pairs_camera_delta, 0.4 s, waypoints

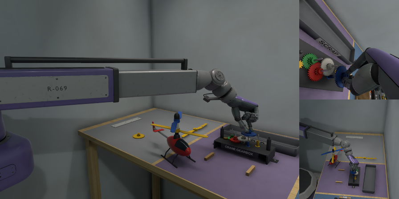R 370 112 808, 19 96 -20, 93 -11 36, 0, tips 16 40 121, 16 62 122, 7 33 73, -8 29 67, -17 31 59. Base. Camera 399, -3 -98 -22

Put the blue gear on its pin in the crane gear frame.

position x=+0 y=+18 z=+3 rotation rx=+0.1 ry=+0.3 rz=-0.2 thumb thumb_x=+1 thumb_y=+8 thumb_z=-4 index index_x=+1 index_y=-5 index_z=-1 middle middle_x=+0 middle_y=+0 middle_z=-1 ring ring_x=+0 ring_y=+0 ring_z=-2 little little_x=+1 little_y=+0 little_z=+1 | base forward=+0 left=+0 turn_left=+0.0
